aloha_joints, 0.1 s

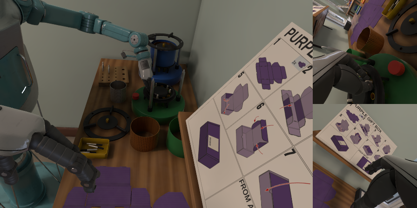R joints 105 77 -64 106 -105 74 -151, 523 -408 445, 29 0 -96, 96 0 29, 96, tips 15 -12 123, 21 106 124, 4 106 125. L joints 62 51 -58 83 88 -54 -58, 583 276 118, 28 9 -96, -32 95 -1, 0, tips 15 -38 125, 16 -58 126, 6 -45 64. Torso joints 305. Base. Camera 654 -555 710, -3 78 -63, 99 12 10
[1.090, 0.888, -1.019, 1.442, 1.538, -0.942, -1.011, 0.00, 0.015, -0.038, 0.125, 0.016, -0.058, 0.126, 0.006, -0.045, 0.064, 1.836, 1.344, -1.114, 1.857, -1.829, 1.300, -2.634, 1.00, 0.015, -0.012, 0.123, 0.021, 0.106, 0.124, 0.004, 0.106, 0.125, 0.305, 0.000, 0.000, 0.000]

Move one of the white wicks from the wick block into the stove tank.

[1.090, 0.888, -1.018, 1.441, 1.538, -0.942, -1.012, 0.03, 0.015, -0.035, 0.125, 0.015, -0.061, 0.126, 0.006, -0.044, 0.065, 1.837, 1.343, -1.114, 1.857, -1.829, 1.300, -2.634, 1.00, 0.015, -0.012, 0.123, 0.021, 0.106, 0.124, 0.004, 0.106, 0.125, 0.305, 0.000, 0.000, 0.000]
